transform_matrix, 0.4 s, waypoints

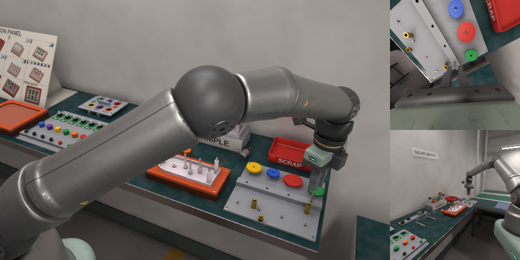R 177 -642 77, 1 0 -100, 50 -86 1, 15. Base. Camera -342 -247 601, 83 -14 -54, -16 -99 0
matrix: 0.865 0.502 0.012 0.177 0.502 -0.865 -0.003 -0.642 0.009 0.008 -1.000 0.077; gripper: 0.015
base: 0.000 0.000 0.000

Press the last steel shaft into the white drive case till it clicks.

matrix: 0.865 0.501 0.011 0.178 0.502 -0.865 -0.005 -0.642 0.008 0.010 -1.000 0.056
